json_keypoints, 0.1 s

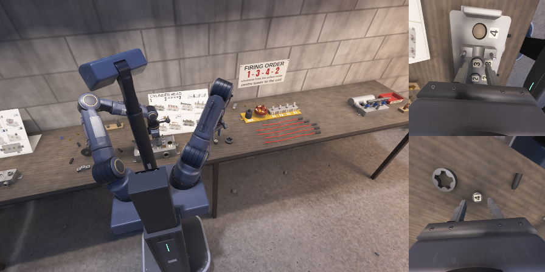R 369 -407 65, 0 -1 -100, -49 87 0, 50. L 381 -21 104, 0 0 -100, -100 0 0, 40. Base. Camera -635 -103 1037, 72 -16 -68, -23 -97 -2
{"right": {"points": [369.7, -406.0, 184.8, 386.3, -436.9, 64.9, 352.0, -376.3, 64.7]}, "left": {"points": [381.0, -20.6, 224.0, 350.8, -20.7, 104.1, 410.3, -20.5, 103.9]}, "base": [0.0, 0.0, 0.000]}

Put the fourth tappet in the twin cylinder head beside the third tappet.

{"right": {"points": [369.5, -406.0, 184.9, 386.1, -436.9, 65.0, 351.9, -376.4, 64.8]}, "left": {"points": [381.0, -18.3, 267.5, 351.0, -18.5, 147.5, 410.5, -18.3, 147.4]}, "base": [-0.2, -0.1, 0.000]}
